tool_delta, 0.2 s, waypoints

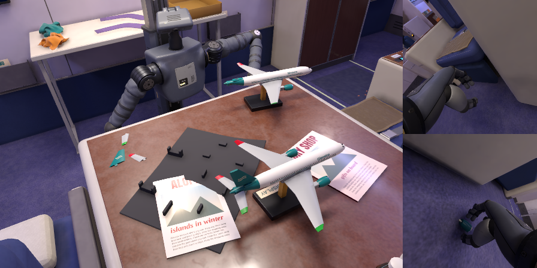R -479 1419 1139, -27 96 3, -24 -3 -97, 42, tips 15 18 125, 24 75 125, 6 75 125, -10 40 66, -22 39 60. L 362 995 1463, 16 99 -7, -89 17 41, 30, tips 15 -24 124, 24 -69 125, 6 -69 125, -10 -40 66, -21 -39 59. Base. Camera 1444, -4 62 78, 100 7 0

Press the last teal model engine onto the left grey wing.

R502500508500500500501t500500500i500500500m500500500r500500500l501500499 L500500500500500500501t500500500i500501501m500500500r500500500l500500500 B500500500
